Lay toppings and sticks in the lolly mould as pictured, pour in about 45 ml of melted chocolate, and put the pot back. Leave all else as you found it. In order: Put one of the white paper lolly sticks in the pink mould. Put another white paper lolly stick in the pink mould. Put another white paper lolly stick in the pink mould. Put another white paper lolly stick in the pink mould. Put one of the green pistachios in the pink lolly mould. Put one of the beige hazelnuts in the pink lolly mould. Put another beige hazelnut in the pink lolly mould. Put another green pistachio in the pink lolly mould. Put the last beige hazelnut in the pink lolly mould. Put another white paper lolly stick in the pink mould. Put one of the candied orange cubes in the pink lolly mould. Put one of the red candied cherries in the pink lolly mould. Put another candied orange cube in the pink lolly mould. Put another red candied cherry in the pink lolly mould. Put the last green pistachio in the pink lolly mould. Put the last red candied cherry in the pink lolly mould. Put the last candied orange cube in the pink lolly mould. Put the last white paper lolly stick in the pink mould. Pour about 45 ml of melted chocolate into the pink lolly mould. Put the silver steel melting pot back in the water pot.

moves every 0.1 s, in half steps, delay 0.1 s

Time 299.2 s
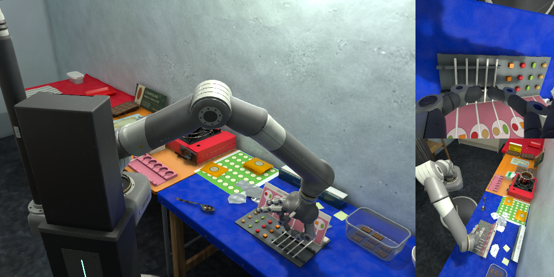C527 R574712486484597518435476572008t500484657i530624657m500514661r470625657e506586468

R531520472
R514510487
R503502496500500500500
R500498500
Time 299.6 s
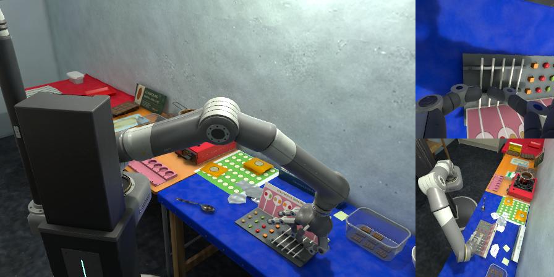C527 R581717479484597518435476572008t500484657i530624657m500514661r470625657e510595466

hold
R500502500
R498512501500502500500
R497524499
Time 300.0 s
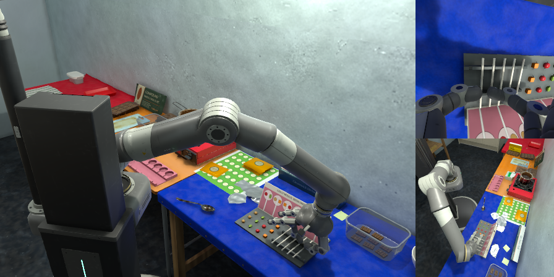C527 R581717479484597518435476572008t500484657i530624657m500514661r470625657e510595466

R497528499
R500522500
R500512500
R500504500
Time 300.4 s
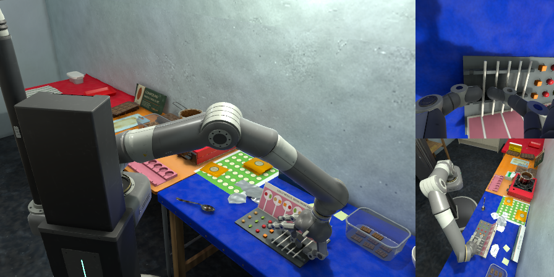C527 R581722479484597518436475573008t500484657i530624657m500514661r470625657e511598465

hold
Rt500504500m500495499
hold
Rt500504501m500495500
Rt500504500m500496500
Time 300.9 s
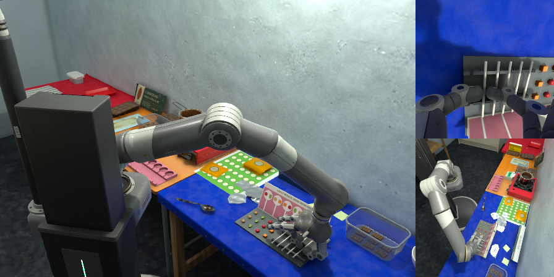C527 R581722479484597518436475573002t500486657i530624657m500511660r470625657e511599465

Rt500504500
Rt500500499m500498499r500499501
Rt500500499i500495504m500497498r500495504
R500492500t500501499i500493506r500494505
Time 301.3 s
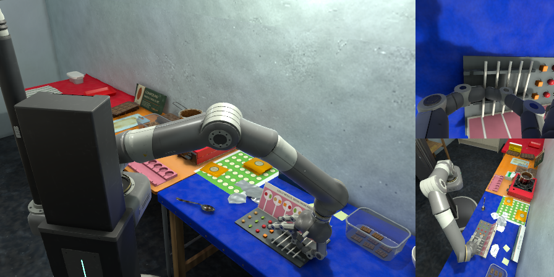C527 R581722479484597518436476573000t500489658i530624657m500509660r470624657e511599465

R500484500i500493506r500494505
R500476500i500494505m500497499r500495504
R500470500i500495504r500495504
R500470500r500496503
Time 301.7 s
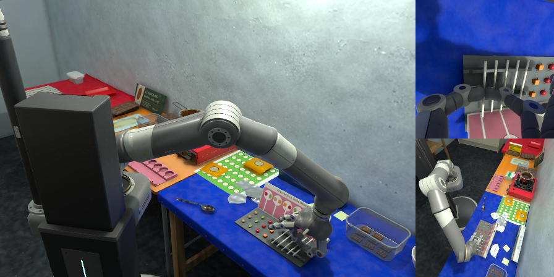C527 R581719479484597518436475573000t500488658i530617663m500508660r470618662e510597465

R498476501
R500488500r500498502
hold
R500500500
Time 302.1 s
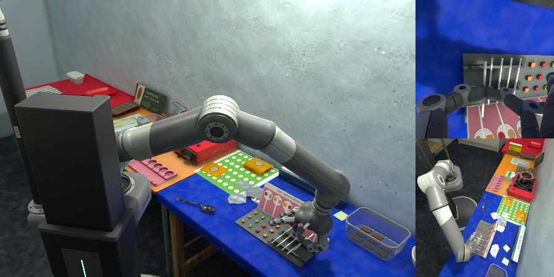C527 R581714479484597518436476573000t500488658i530614666m500508660r470614665e509594466

hold
R496498502r500501499
R485492511
R472484524499500498500
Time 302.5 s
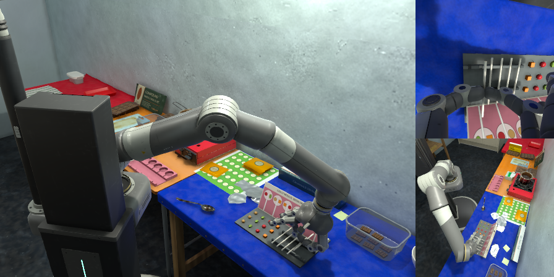C527 R581714479484597518436475573000t500488658i530614666m500508660r470613666e509594466

R450476544r500499500
R433472560
R423472567
R420476569498500501500
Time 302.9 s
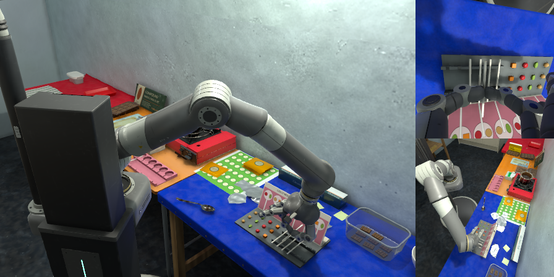C527 R573710486485597518435477573000t500488658i530614666m500508660r470613666e503582469

R420484569
R419490571500500500500
R417494572499500498500
R417496572
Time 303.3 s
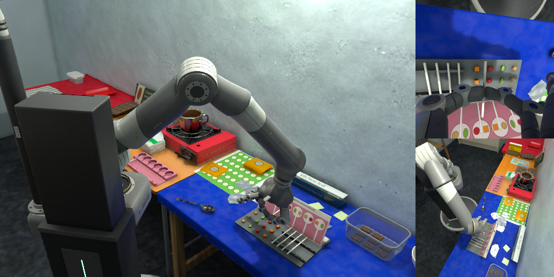C527 R553706503486598517436478573000t500488658i530614666m500508660r470613666e494569475

R419500571498500501500
R419500571
R417500572
R416500570500500500500
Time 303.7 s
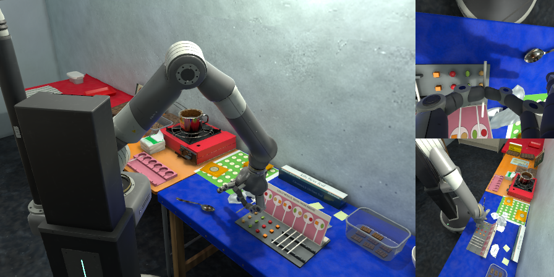C527 R534706519487598516436480574000t500488658i530614666m500508660r470613666e487561483

R419500571
R419498571499498498500
R417498572
R417500572498500501500
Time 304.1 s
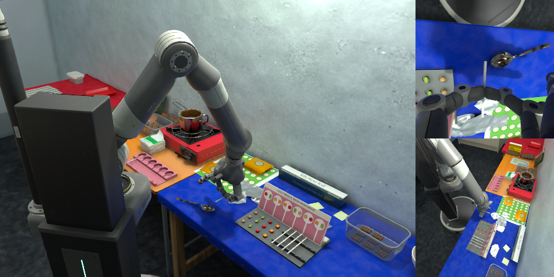C527 R516706535488598515435481574000t500488658i530614666m500508660r470613666e480556492

R418500570498500501500
R418500570
R419500571
R419500571499500498500
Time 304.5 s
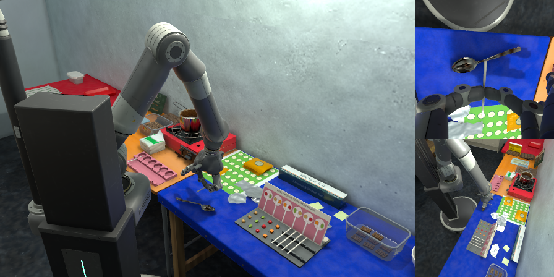C527 R500706549488598513435482574000t500488658i530614666m500508660r470613666e473553503

R419500571
R417500572
R419500571500500500500
R418500570
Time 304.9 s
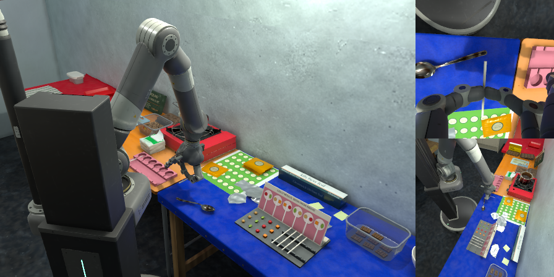C527 R479706567489599513435483574000t500488658i530614666m500508660r470613666e466552514

R417498572500498500500
R419500571499498498500
R419506571
R416512570500500500500
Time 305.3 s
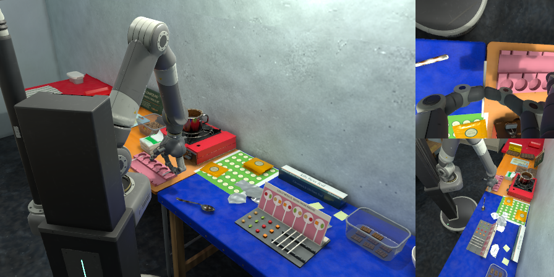C527 R461706583490599511435485574000t500488658i530614666m500508660r470613666e457552526

R420520569500500500500
R421526568
R425532566
R432534558500500500500
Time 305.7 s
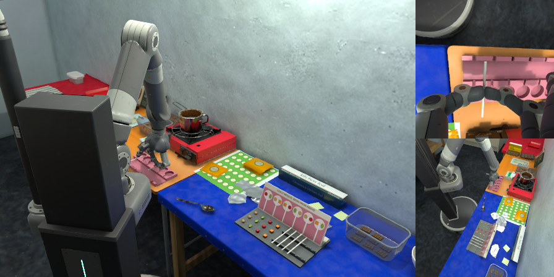C527 R443710599491599510435486574000t500488658i530614666m500508660r470613666e448557540

R450528544
R467520529
R484510512502500499500
hold
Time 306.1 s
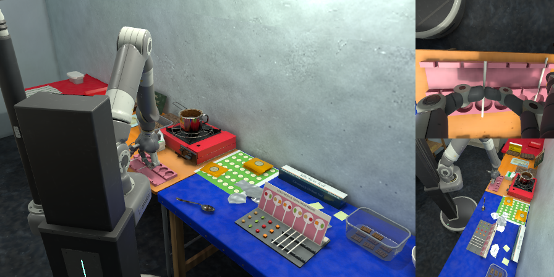C527 R431717609491599510435486574000t500488658i530614666m500508660r470613666e442564551

hold
hold
R500512500
R500522500
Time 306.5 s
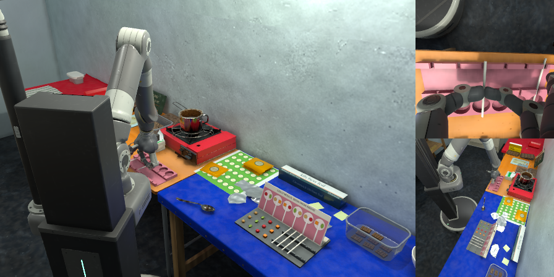C527 R431717609491599510435486574000t500488658i530614666m500508660r470613666e441564551

R500524500500498500500
R499522498
R499520498
R500516500
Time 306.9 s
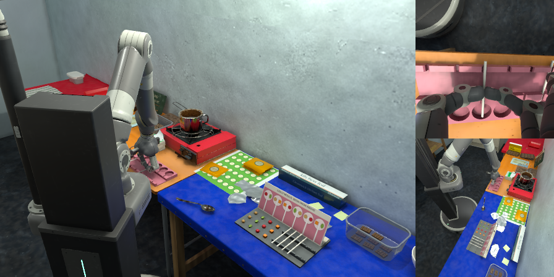C527 R430722609491599510434486574000t500488658i530614666m500508660r470613666e442567554

R502508499
Rt500501499m500498499
R500500500t500501500m500499500
Rt500499500m500501500
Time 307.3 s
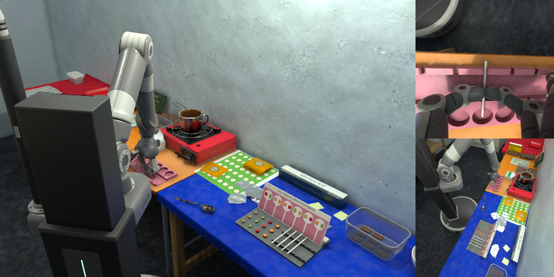C527 R431724609491599510434486574000t500488658i530614666m500508660r470613666e442568556

Rt500497500m500502500
Rt500492500i500504497m500509500r500504497
Rt500494500i500507494r500508494
Ri500508493r500509494
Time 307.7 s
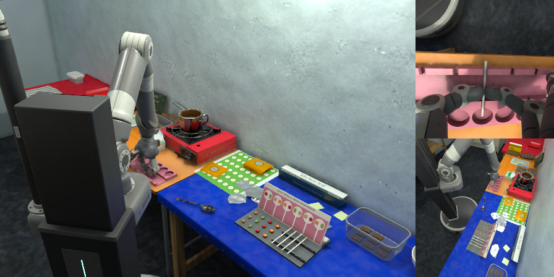C527 R431724609491599510434486574003t500485658i530614665m500511660r470613665e442568556

Ri500507494r500507495
Ri500505496r500504497
Rr500502498
hold
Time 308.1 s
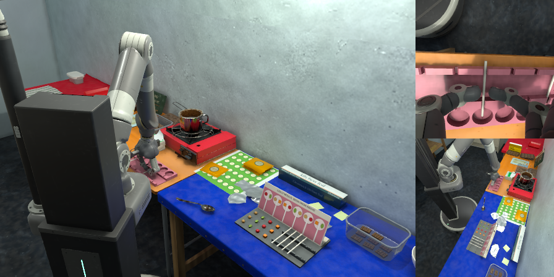C527 R431724609491599510434486574013t500481658i530624657m500517661r470624658e442568556

hold
R504482498r500501499
R510462493m500499500
R529452473t500502499i500497502m500497498r500498502
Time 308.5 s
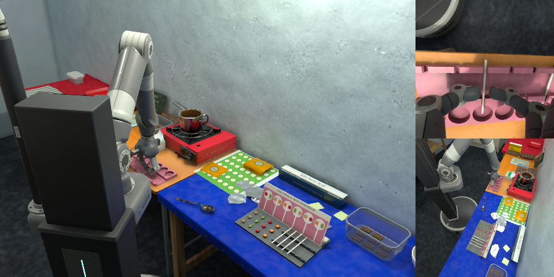C527 R431721609491599511434486574013t500481658i530624657m500517661r470624657e442567555

R550452456t500503500i500500499m500497500r500501500
R567452444501500502500t500502499i500499501m500497499r500498502
R574454436i500497503r500497503
R579464432i500501500r500500499
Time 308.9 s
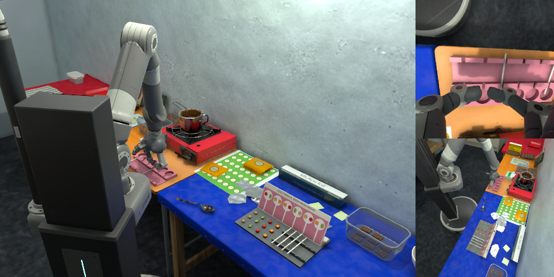C527 R443711599491599511434485574008t500483657i530623658m500514660r470623658e448558542

R580476431t500500501i500502498m500500501
R581486429499500503500r500503497
R583494428
R586498429501502502500
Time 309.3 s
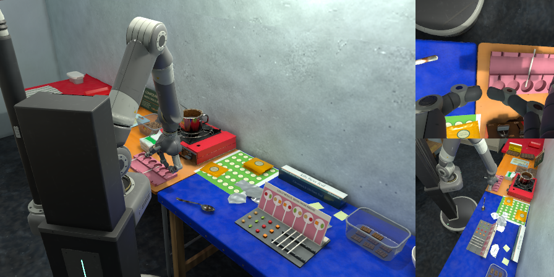C527 R461706583490599512434484573008t500483658i530621660m500514660r470624657e457553527

R584500430i500503497
R583500428501500502500i500503497
R583500428i500503497
R583500428i500503497
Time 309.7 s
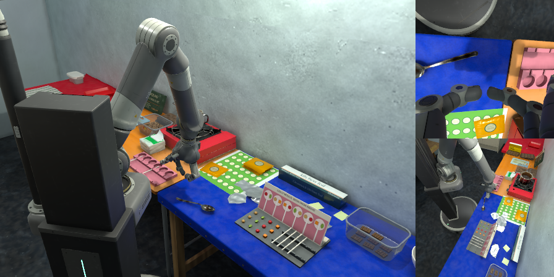C527 R480705567488598513434482573008t500483658i530619662m500514660r470625657e466552514

R582500430500500500500i500503497
R582502430i500503497
R584502430501502502500i500503497
R583500428
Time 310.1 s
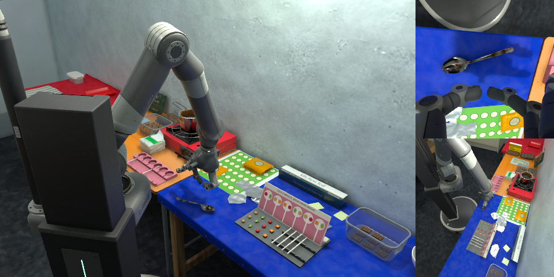C527 R496706553488598514434482573008t500483658i530617663m500514660r470625657e474553502

R583498428500500500500e523510460
R581500429500500500500e524514462
R582500430i500506495e526518461
R583500428500500500500e528520460
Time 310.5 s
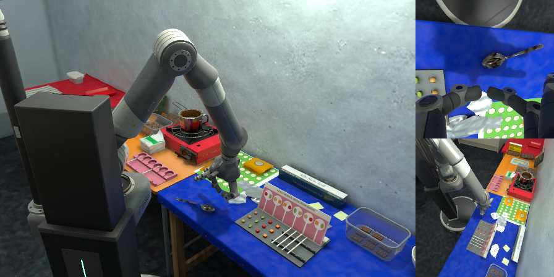C527 R517706535486598515435480573008t500483658i530616665m500514660r470625657e480556492

R583500428503500501500e529522462
R584502430i500505496e530526464
R584500430i500505496e530528464
R581500429500500500500i500505496
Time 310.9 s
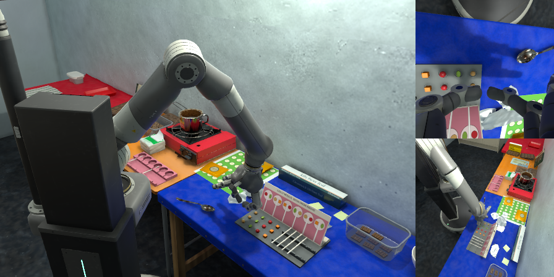C527 R535706519485598516435478573008t500483658i530620662m500514660r470625657e487561483

R583502428i500504496
R583506428500502500500
R582512430501502502500
R580520431
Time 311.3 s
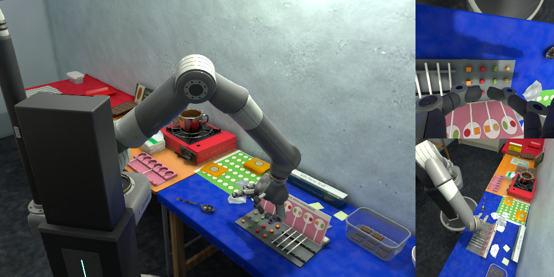C527 R554706503484597517436477573008t500483658i530624658m500514660r470625657e494569475

R580526431
R576532436
R568534442501500497500
R551530454
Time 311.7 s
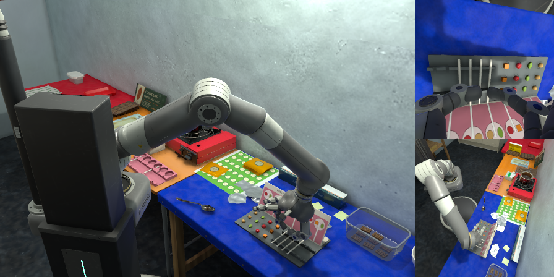C527 R571713489483597518436476573008t500483658i530624657m500514660r470625657e504583469

R535520470
R516510488499500498500
hold
hold
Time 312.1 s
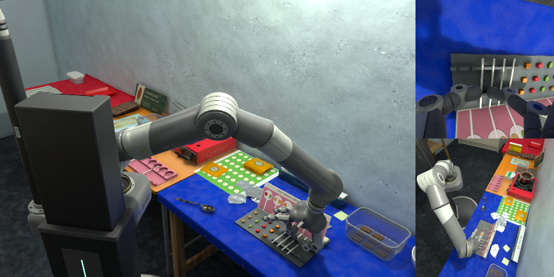C527 R578717483484597518436476572008t500483658i530624657m500514660r470625657e508592466

R499498503500500500500
hold
R500500500
R500502500
R500514500
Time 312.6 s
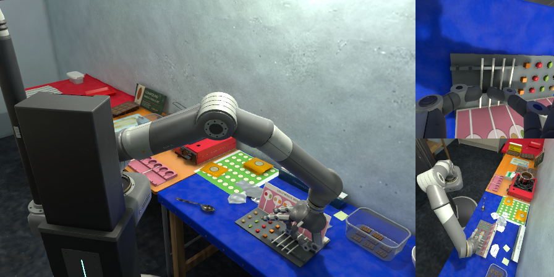C527 R577716483484597518436476572008t500483658i530624657m500514660r470625657e508592466

R500524500
R500526500
R500522500
R500512500
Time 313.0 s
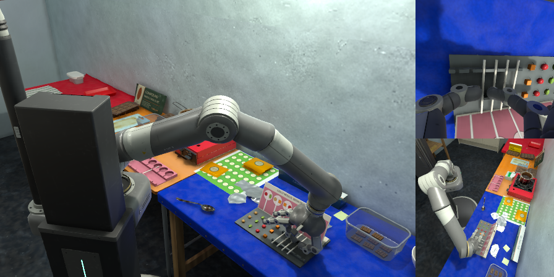C527 R577721483484597518436476572008t500483658i530624657m500514660r470625657e510595466

hold
hold
R500500500t500505500m500495500
hold
Rt500505500m500494500
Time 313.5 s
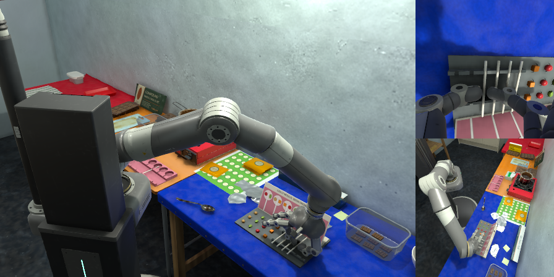C527 R578722483484597518436476572006t500484658i530624657m500513661r470625657e510595466

Rt500505500
Rt500500499m500498499
Rt500501499i500496504m500497498r500496504
R500498500i500494505m500496498r500494505
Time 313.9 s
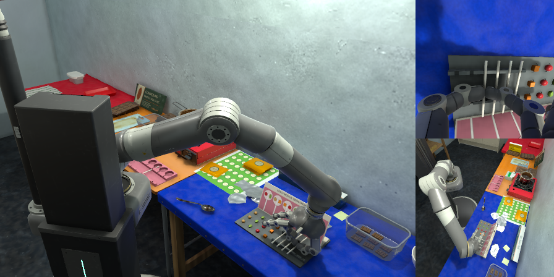C527 R578722483484597518436476572000t500488659i530624657m500509661r470625657e510595466

R500492500t500502499i500493506r500493506
R500484500
R500476500i500495504r500495504
R500470500
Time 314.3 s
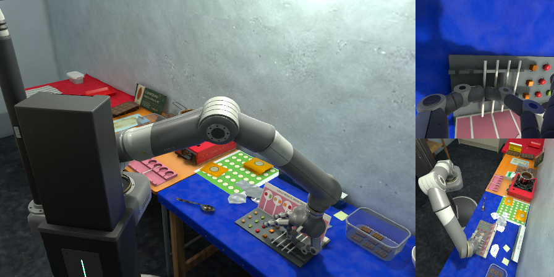C527 R578721483484597518436476573000t500488658i530618663m500508660r470618663e510594466

R500472500
R498478501
R498488501
R500496500
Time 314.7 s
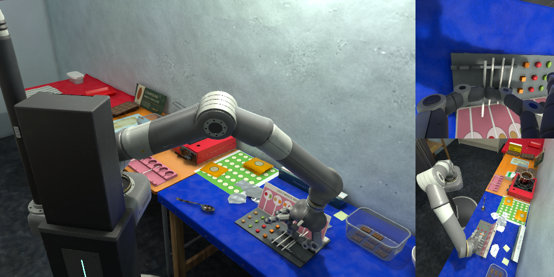C527 R578715483484597518435476573000t500488658i530614665m500508660r470615665e508591466

hold
hold
R485492511
R470484525
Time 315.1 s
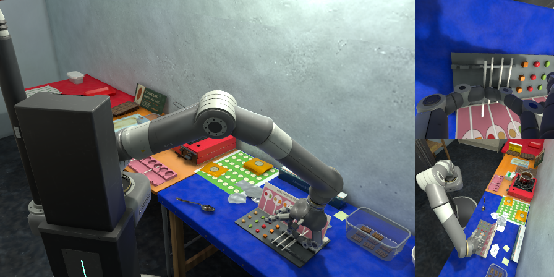C527 R578714483484597518436476572000t500488658i530614665m500508660r470615665e508591466

R451476541
R435472555499502498500
R423472563
R419476567498500501500
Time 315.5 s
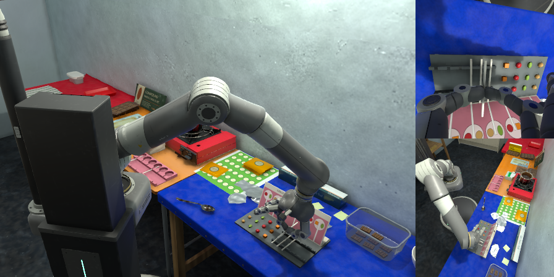C527 R567710492485597518436477573000t500488658i530614666m500508660r470614665e502580469

R419484567
R420488569498500501500
R419494567497500499500
R417498568
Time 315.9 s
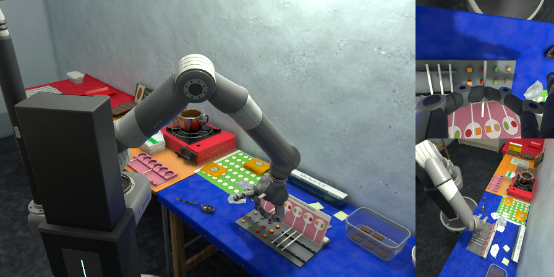C527 R549706506486598516436478574000t500488658i530614666m500508660r470614665e493568476

R417498568500498500500
R417498568
R417500568500500500500
R420500569497500499500
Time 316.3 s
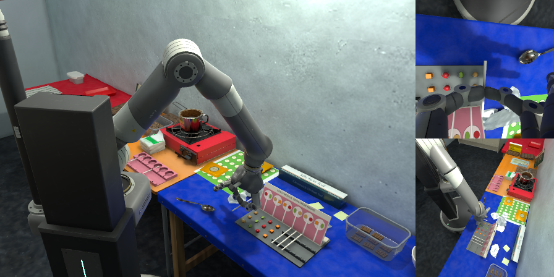C527 R531706522487598515435480573000t500488658i530614666m500508660r470614665e485560484

R418500570
R417500568
R419500567500500500500
R419500567499500498500
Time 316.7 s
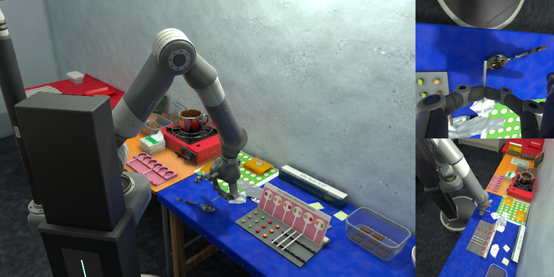C527 R512706537488598514435481574000t500488658i530614666m500508660r470614665e479555493

R417498568
R417498568
R418500570500500500500
R420500569497500499500
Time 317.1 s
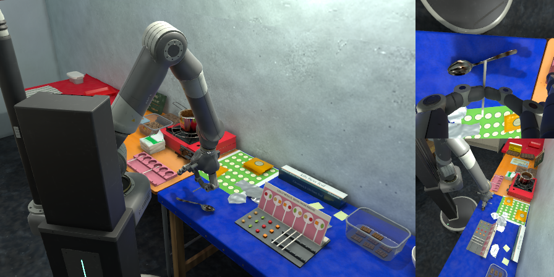C527 R494706552489598513435483574000t500488658i530614665m500508660r470614665e472552503

R419500567
R417502568500498500500
R417506568499498498500
R419512567499500498500
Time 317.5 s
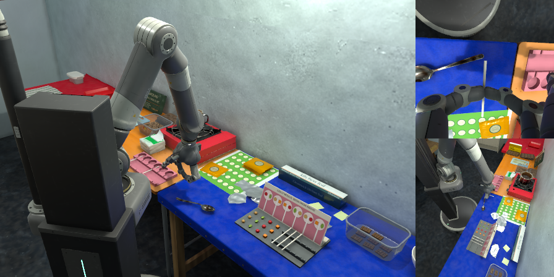C527 R476706567490599512435484574000t500488658i530614666m500508660r470614665e464551515

R419520567
R422526565
R427532561
R433534556500498500500
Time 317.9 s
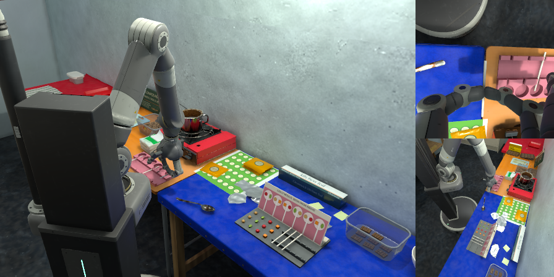C527 R458710582491599511435486575000t500488658i530614666m500508660r470614665e457554529

R449528542
R468518526
R485508511
R495502504
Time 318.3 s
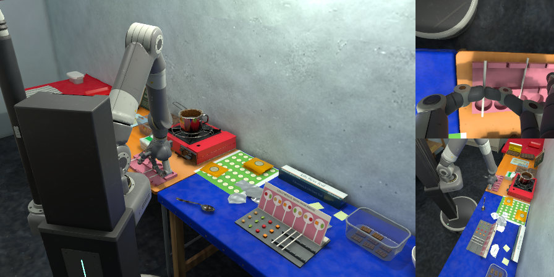C527 R446716592491599510434486574000t500488658i530614666m500508660r470614665e452559541

hold
hold
R502510499
R500522500
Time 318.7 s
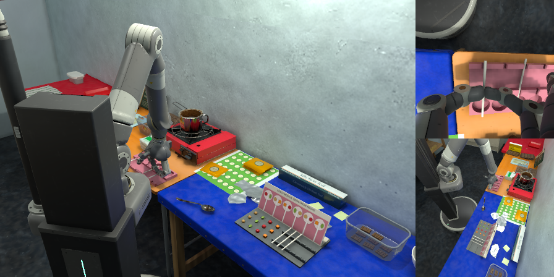C527 R446717592491599511434486574000t500488658i530614665m500508660r470614665e452559542

R500526500
R500522500
R500520500
R500518500
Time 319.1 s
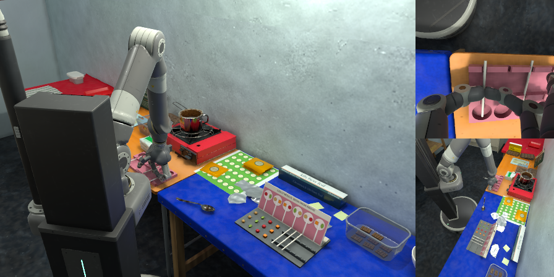C527 R446722592490599510434486574000t500488658i530614666m500508660r470614665e453563545

hold
Rm500498499
Rt500501500m500499500
Rt500499500m500501500
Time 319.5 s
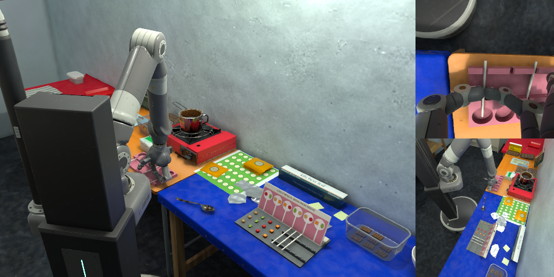C527 R446724592490599510434486574000t500488658i530614665m500508660r470614665e454564547

Rt500497500m500502500
Rt500493500i500503498m500508499r500503498
Ri500506495m500508499r500506495
Ri500507494r500507494
